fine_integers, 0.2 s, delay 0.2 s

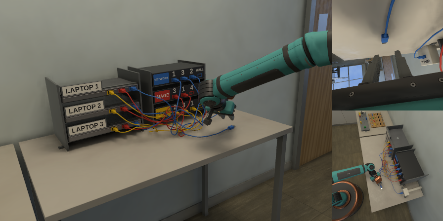R 645 99 68, 40 -65 -65, 85 53 0, 31. Camera -329 789 471, 88 -37 -30, -40 -92 -5
64487,9908,6786,11302,20405,-5280,3085

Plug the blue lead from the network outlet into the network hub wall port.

64553,9779,5728,11372,20341,-5357,3085
